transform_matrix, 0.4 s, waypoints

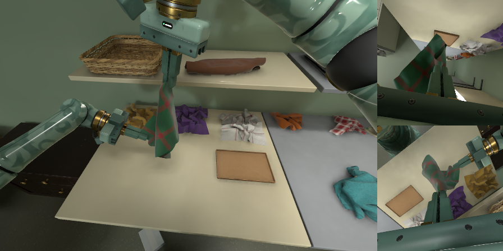R 424 78 1244, -1 18 -98, 36 92 17, 2. L 447 192 1017, 2 -90 -44, 100 1 3, 2. Base. Head 6 46. Camera 136 8 1406, 69 7 -72, 10 -100 0
right matrix: -0.932 0.363 -0.008 0.424 0.355 0.917 0.181 0.078 0.073 0.166 -0.983 1.244; gripper: 0.002
left matrix: 0.019 1.000 0.019 0.447 0.436 0.009 -0.900 0.192 -0.900 0.026 -0.436 1.017; gripper: 0.002
base: 0.000 0.000 0.000
head: 0.098 0.800

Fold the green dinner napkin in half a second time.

right matrix: -0.780 0.623 0.055 0.432 0.623 0.766 0.161 0.050 0.058 0.160 -0.985 1.197; gripper: 0.005
left matrix: 0.031 0.999 0.038 0.449 0.612 0.011 -0.791 0.211 -0.790 0.048 -0.611 1.021; gripper: 0.000
